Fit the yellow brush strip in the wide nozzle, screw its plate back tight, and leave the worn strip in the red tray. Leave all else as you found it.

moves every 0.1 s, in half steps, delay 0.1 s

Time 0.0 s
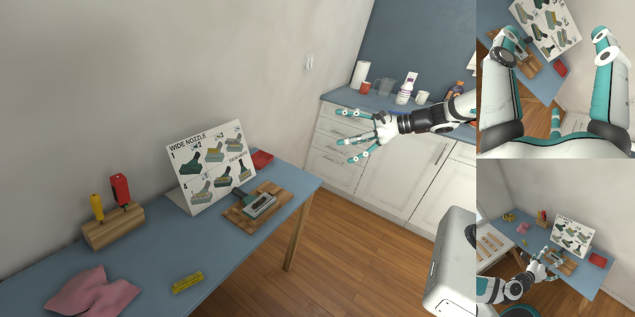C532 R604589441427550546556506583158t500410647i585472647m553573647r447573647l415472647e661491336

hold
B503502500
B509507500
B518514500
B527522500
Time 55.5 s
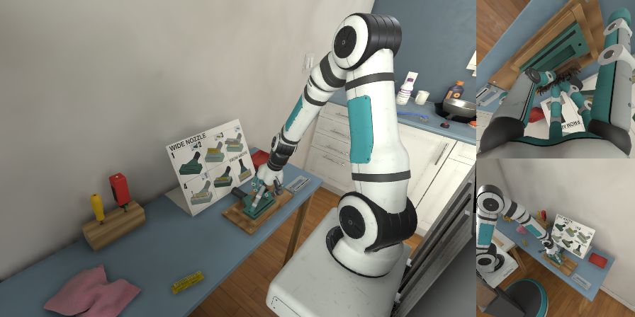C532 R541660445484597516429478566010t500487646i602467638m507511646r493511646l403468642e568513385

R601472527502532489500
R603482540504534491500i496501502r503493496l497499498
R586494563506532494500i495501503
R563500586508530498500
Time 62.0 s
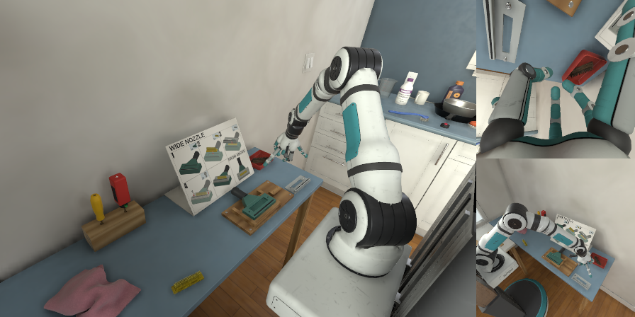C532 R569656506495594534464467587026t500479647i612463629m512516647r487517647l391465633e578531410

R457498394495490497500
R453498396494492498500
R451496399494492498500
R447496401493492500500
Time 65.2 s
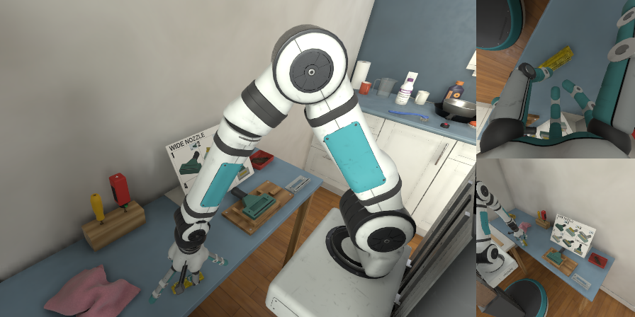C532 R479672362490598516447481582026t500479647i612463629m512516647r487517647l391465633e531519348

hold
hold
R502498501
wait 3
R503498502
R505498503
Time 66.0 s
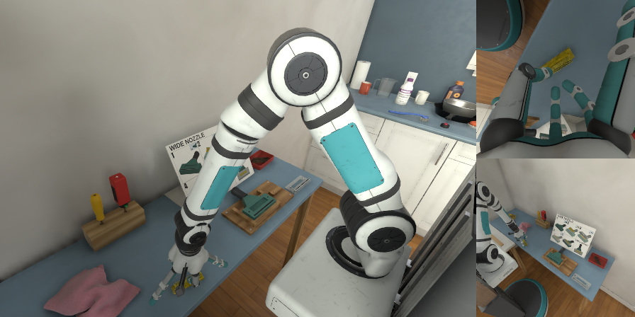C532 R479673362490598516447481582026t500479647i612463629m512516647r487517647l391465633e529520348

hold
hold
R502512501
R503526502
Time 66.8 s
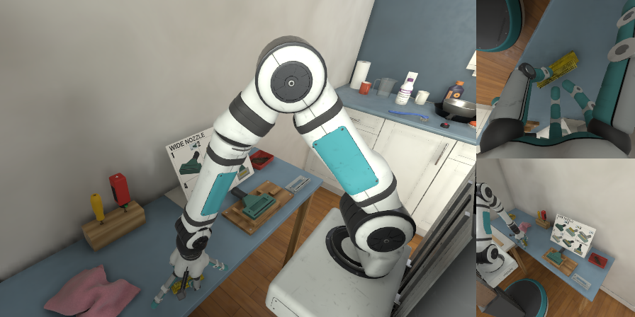C532 R479679362490598516447481583026t500479647i612463629m512516647r487517647l391465633e525523349

R502510501t500506500m497496500r503496500
R502502501t500506500m497496500r504496500
Rt500506500m497496500r504496500
Rt500502499m499499499r501498499
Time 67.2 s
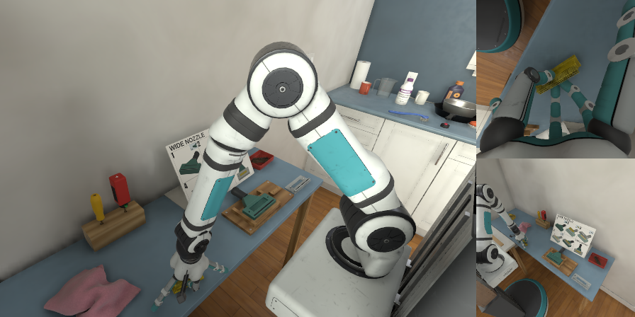C532 R479682362490598516447481582015t500486647i612463629m509513647r491513647l389464631e523525349

Rt500505497i499500501m497495497r502495497l499500499
Rt500509494i495502505m495492495r504492495l502501502
R503494499t500512493i494502505m494491494r506491494l505502504
R503472499i494502505l507502505
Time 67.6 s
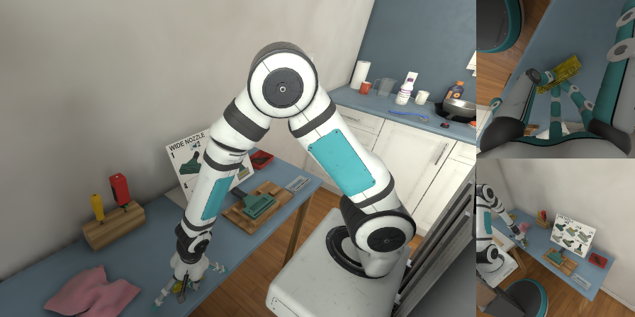C532 R479682362490598516447481582012t500487647i612464630m508511647r492512647l390464632e523525349

R503446502i494502505l507502505
R505424508t500512493i494502505l506502504
R508418517498498499500i494502504l506502504
R519432548497496498500i494502504l506502504
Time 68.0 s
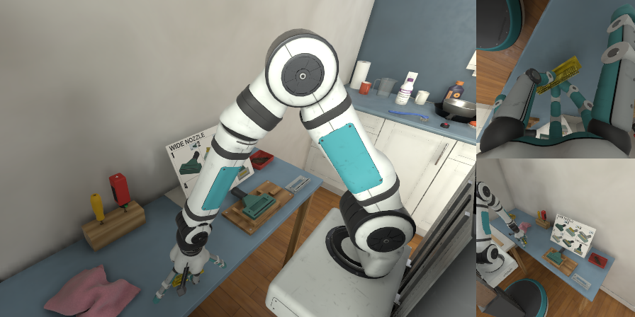C532 R479672363489598516447481582010t500487647i604466637m507511646r493511646l398467638e531519349

R529456581492492497500i495502503r504492495l507502504
R538476600489490498500i494502504m496492495l507502504
R542486605491490499500
R547492604494492498500i495502503m496492496r504493496l505502503
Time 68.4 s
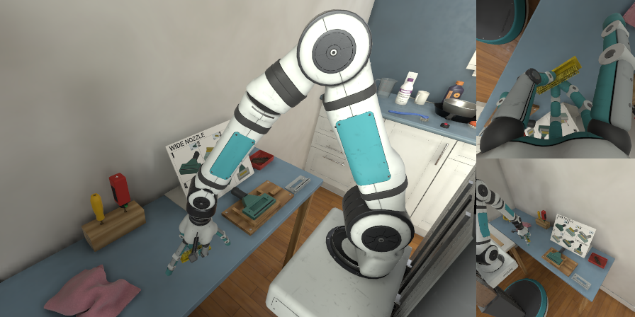C532 R485662378490599510442486581010t500487647i597468641m507510646r492510646l405469642e542513356

R555494600497492498500
R562496595499492497500
R569496592502492497500
R573496590505492496500
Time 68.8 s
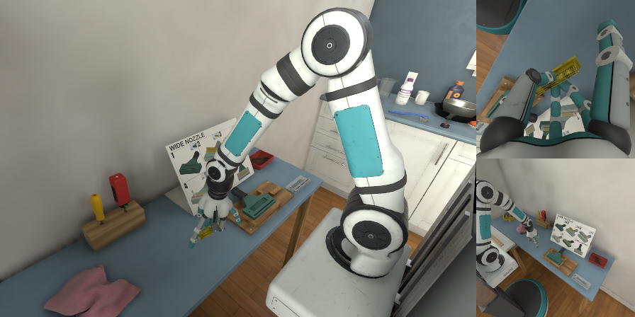C532 R495661399490599506438490578010t500487647i593470644m507510646r492511646l410471645e547512366

R574498588505494496500
R576500585505494496500
R578500586503492495500
R580502583500490496500
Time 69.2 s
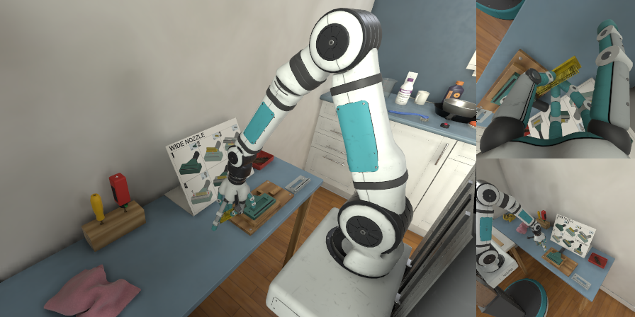C532 R511661418492599507434489575010t500487647i593470644m507510646r492511646l410471645e554512374

R581502581499490494500
R583504578497488493500
R581506574496488495500i499500500m497491495
R569516559496490495500
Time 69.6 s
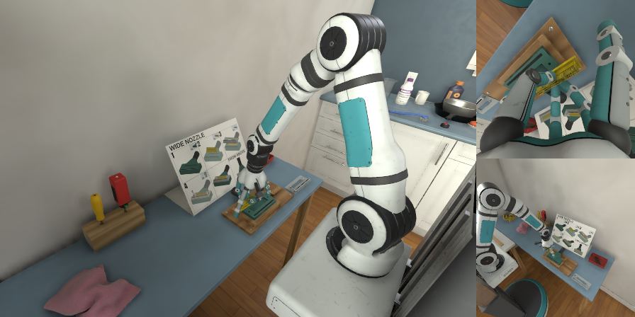C532 R528661435495600505429493570010t500487647i593470644m507510646r492511646l410471645e560514383

R551524543498494496500
R528534523500496496500i497501501r503492496
R511536509
R503524499
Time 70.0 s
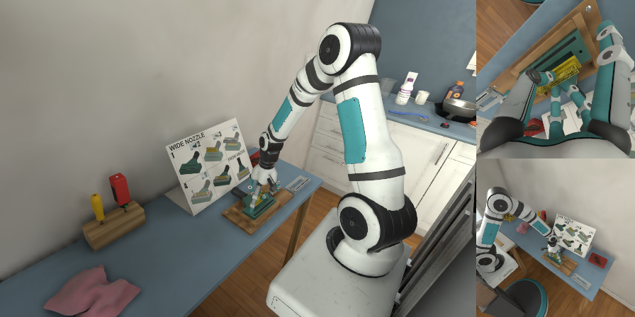C532 R539667445497600502425496566010t500487647i591471644m508510646r492511646l410471645e562519392

R501508498
hold
hold
hold
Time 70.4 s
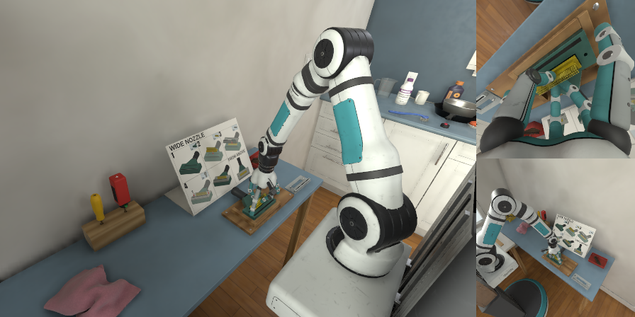C532 R539670445497600503425496566010t500487647i589471645m508510646r492510646l410471645e561521394

hold
R499500497
hold
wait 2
R503500499499502502500
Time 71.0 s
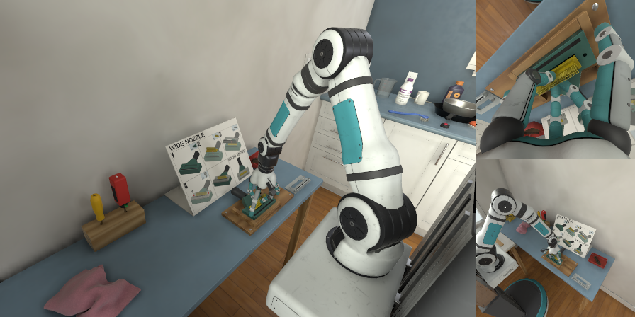C532 R539670445497600503425496566010t500487647i589471645m508510646r492510646l410471645e561521394

R503504499496502502500
R502506501
R502508501500500500500
R501508498
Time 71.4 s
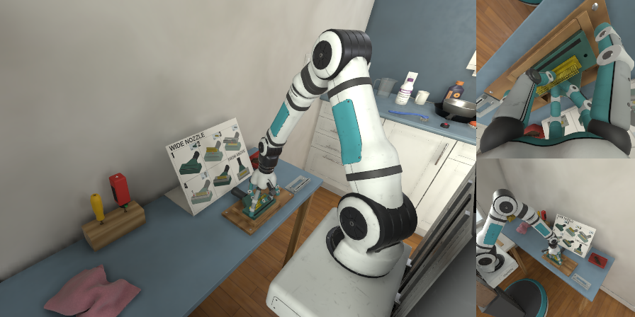C532 R539671445497600501425497566010t500487647i589471645m508510646r492510646l410471645e561521395

R501506498
R501504498
hold
R501500498
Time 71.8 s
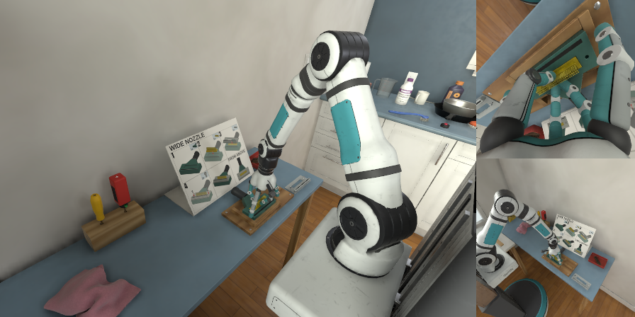C532 R539673445497600502425496566010t500487647i589471645m508510646r492510646l410471645e561522396

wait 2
Rt500507496m499496498r501496498
R501496498t500501500m500499500r500499500
Rt500499500m500501500r500501500
Rm501501500r499501500
Rt500500499
R502494501t500499499m501501499r499501499
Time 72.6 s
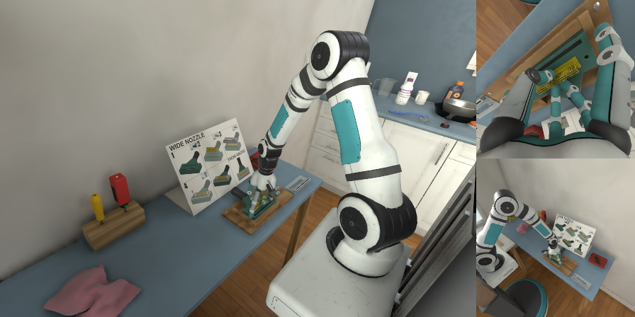C532 R539673445497600502425496566013t500485648i589471645m508511647r492512647l410471645e561522396

R502474501t500495500i502499499m503504500r497504500l498499499
R505452503t500494499i512496494l488496493
R525440516506502502500t500496500i516495491l484495490
R548442533512502500500i517494488l484495489
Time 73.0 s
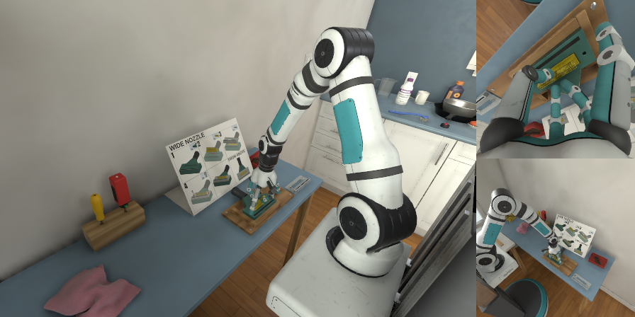C532 R539668446497600502425496566020t500481647i592470644m510514646r490514646l407470644e562520393

R567460551514502500500i511496492m501501500l489496491
R580482561517502499500i509497493l492497493
R585496567519502500500l494498495
R586498565516502501500i503499497
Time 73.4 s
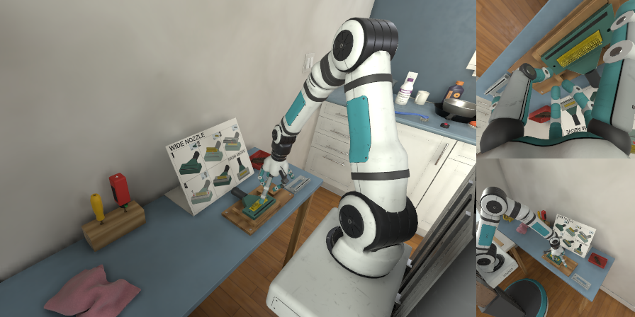C532 R552659456496599512426489567024t500479647i610464632m511516646r489516647l391465632e570516390

R585498564512502503500
R584500566509502504500
R585502567504500505500i503499497
R585504567498498506500
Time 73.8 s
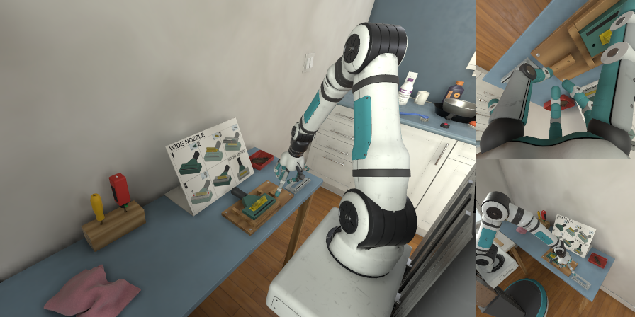C532 R569659471494598521428481566024t500479647i611464631m512516646r489516647l387463629e578518395

R585504567496496507500
R584506566495496508500
R576518559493496507500
R564530548493496507500
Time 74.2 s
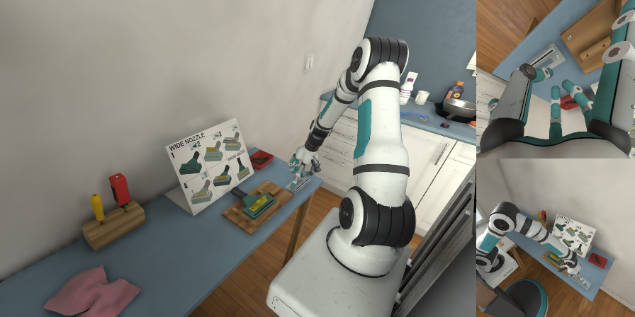C532 R587661485488598518427479565024t500479647i612464630m512516646r489516647l387463629e588525404

R542546532
R522556517499500502500
R507556504500500500500
R501544498
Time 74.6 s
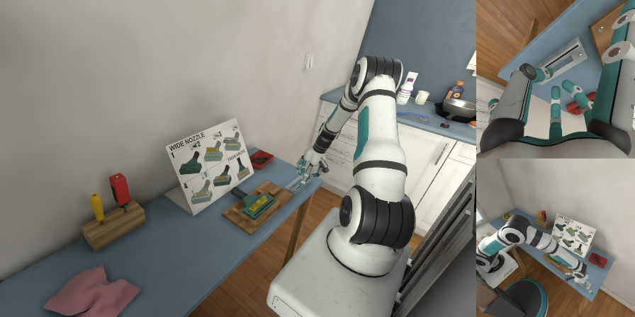C532 R597670493484598513427479565024t500479647i612464630m512516646r489516647l387463629e594537414

R499526497
R499508497
hold
R499498497
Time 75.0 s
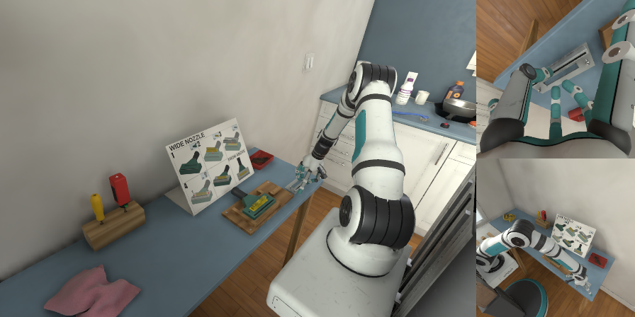C532 R597677493484598513427479565024t500479647i612464630m512516646r489516647l387463629e595541416

hold
hold
R501510498500502500500
R501522498
R501524498500502500500
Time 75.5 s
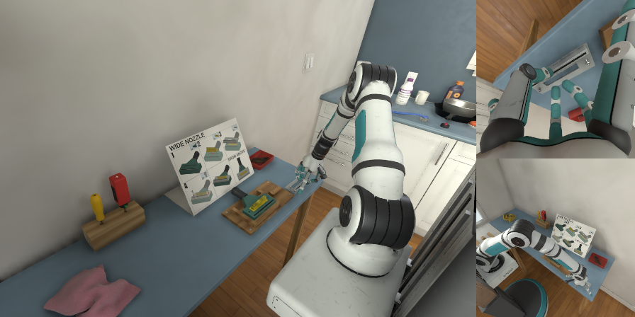C532 R597678493484598514427479565024t500479647i612464630m512516646r489516647l387463629e595541417

R500518500t500502500i501500499m499499500r501499500
R499518497t500506500m497496500r503496500
R499516497
R501508498t500506500m497496500r503496500
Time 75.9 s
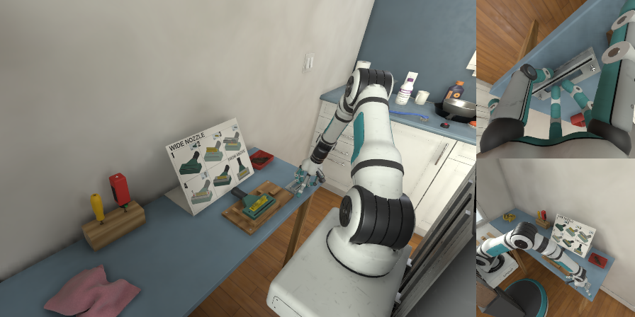C532 R597683493484598514427479566021t500482647i611464631m511515647r489515647l387463629e595545419

Rt500506500m497496500r503496500
Rt500501500m497496500r503495500
Rt500504498m498497498r502497498
R499500497t500508494i499500500m496494495r504493495l502501502
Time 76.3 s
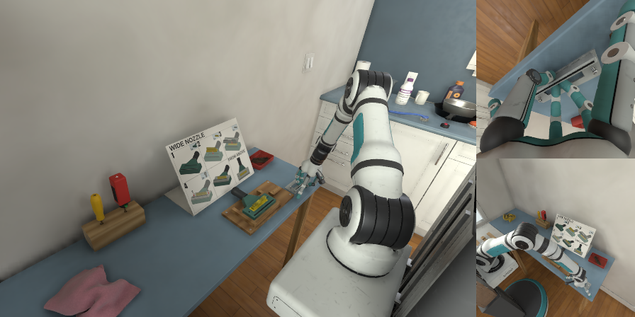C532 R597684494485598514427479566013t500486648i611464631m509512648r492512648l387463629e596545419

Rt500514492i496501503m494491493r506491493l506502505
Rt500514491i494502505r506491493l507502506
Rt500513492i495502504l506502505
Ri497501502m495491494r505491494l506502505
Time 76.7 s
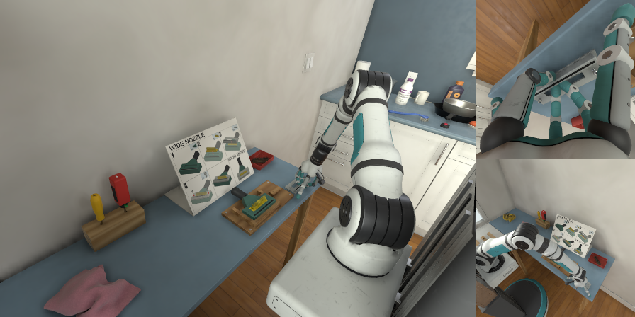C532 R597684494485598514427479566010t500487646i604466637m507511646r493511646l392465633e596546419

R498496496i498500501r505490494l506502505
Rl506502504
hold
hold
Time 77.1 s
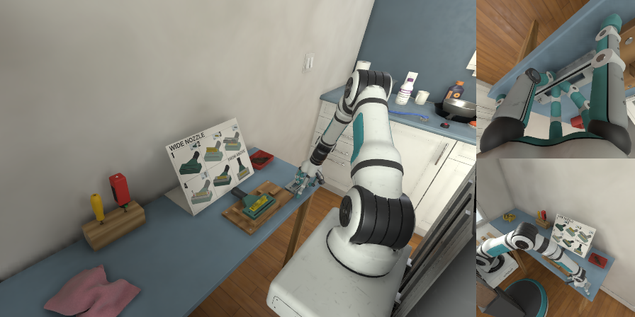C532 R597684493485598514427479566010t500488646i597468642m507511646r493511646l399467639e595545419

Ri503499498l505501503
R501492498l506502503
R501482498
R501466498m496491495l504501502
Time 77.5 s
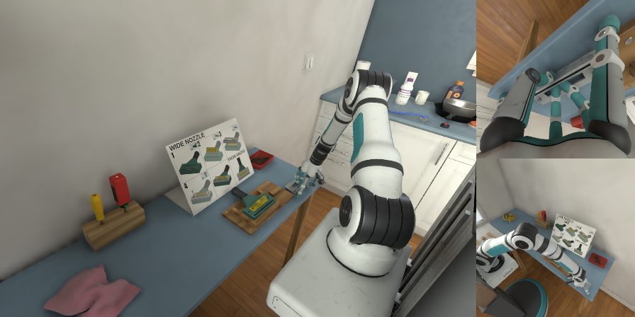C532 R597684493485598514427479566010t500488646i596468642m507511646r493511646l404469642e595545419

R499448497l504501502
R496428495
R490412489
R473420471
